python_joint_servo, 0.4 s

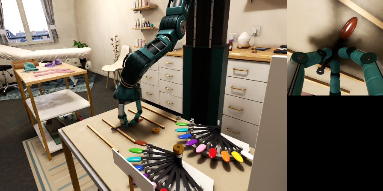R joints -4 26 50 -39 -87 -65, 508 -42 34, 7 -2 -100, 22 97 0, 15, tips 0 -16 153, 14 8 153, -14 8 152. Torso joints 818. Base. Camera 942 424 377, -71 -61 -35, -63 77 -6
arm.servo_j([-0.074, 0.457, 0.870, -0.687, -1.517, -1.137])
arm.gripper.move(0.015)
arm.move_thumb(0.000, -0.016, 0.153)
arm.move_index(0.014, 0.008, 0.153)
arm.move_middle(-0.014, 0.008, 0.152)
torso.move(0.818)
base.move(0.000, 0.000, 0.000)

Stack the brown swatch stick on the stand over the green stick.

arm.servo_j([-0.074, 0.460, 0.861, -0.687, -1.512, -1.133])
arm.gripper.move(0.009)
arm.move_thumb(0.000, -0.011, 0.153)
arm.move_index(0.009, 0.005, 0.153)
arm.move_middle(-0.010, 0.006, 0.152)
